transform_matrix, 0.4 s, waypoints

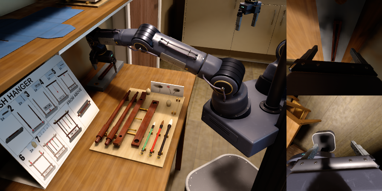R 368 -248 1040, 0 0 -100, 0 -100 0, 110. L 656 446 849, 23 -25 -94, 73 68 0, 110. Base. Camera -481 884 1498, 71 -42 -57, -51 -86 -1
right matrix: 1.000 0.000 -0.001 0.368 0.000 -1.000 0.000 -0.248 -0.001 0.000 -1.000 1.040; gripper: 0.110
left matrix: -0.643 0.730 0.233 0.656 0.685 0.684 -0.250 0.446 -0.342 -0.002 -0.940 0.849; gripper: 0.110
base: 0.000 0.000 0.000

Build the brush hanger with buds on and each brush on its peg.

right matrix: 1.000 0.000 -0.001 0.369 0.000 -1.000 0.001 -0.248 -0.001 -0.001 -1.000 1.039
left matrix: -0.642 0.730 0.234 0.656 0.687 0.683 -0.248 0.446 -0.341 0.001 -0.940 0.816
